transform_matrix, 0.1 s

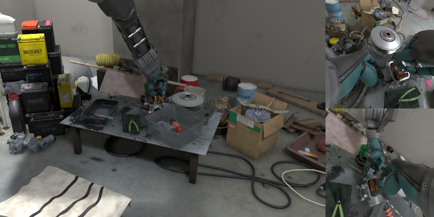R 487 10 102, 0 0 -100, 51 86 0, 0, tips 17 41 105, 19 54 107, 7 44 64, -10 43 57. L 477 64 58, -28 -70 -66, -89 -8 46, 18, tips 16 -24 125, 15 -70 126, 7 -43 73, -10 -40 64. Base. Camera 459 -1126 639, 4 89 -46, 100 -4 2
right matrix: -0.863 0.506 0.004 0.487 0.506 0.863 -0.001 0.010 -0.004 0.001 -1.000 0.102; gripper: 0.000; thumb: 0.017 0.041 0.105; index: 0.019 0.054 0.107; middle: 0.007 0.044 0.064; ring: -0.010 0.043 0.057
left matrix: 0.369 -0.886 -0.279 0.477 -0.714 -0.078 -0.695 0.064 0.595 0.456 -0.662 0.058; gripper: 0.018; thumb: 0.016 -0.024 0.125; index: 0.015 -0.070 0.126; middle: 0.007 -0.043 0.073; ring: -0.010 -0.040 0.064
base: 0.000 0.000 0.000

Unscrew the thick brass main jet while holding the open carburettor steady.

right thumb: 0.019 0.052 0.099; index: 0.022 0.044 0.101; middle: 0.007 0.044 0.067; ring: -0.010 0.041 0.060
left gripper: 0.016; thumb: 0.015 -0.025 0.124; index: 0.015 -0.068 0.125
